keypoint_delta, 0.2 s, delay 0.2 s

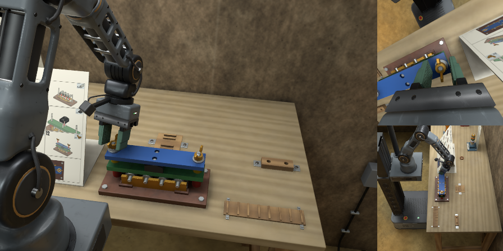R -171 539 642, -16 91 -38, -92 0 39, 40. Base. Camera 1522, 2 60 80, 100 -3 0

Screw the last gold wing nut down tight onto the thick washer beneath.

R488494469524518562524518562 B500500500
